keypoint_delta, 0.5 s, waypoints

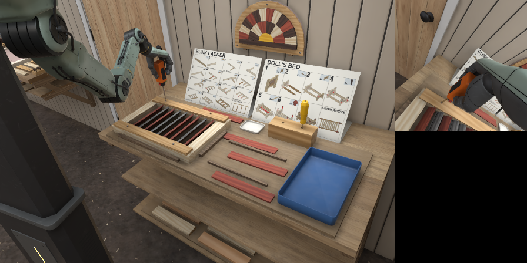R -263 592 1441, 2 100 2, 61 -3 79, 35, tips 19 30 148, 28 84 150, 5 85 150, -16 78 145. Camera 1642, -7 56 83, 99 12 0

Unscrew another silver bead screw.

R456471445509498508491500485t504539486i499474492m501487496
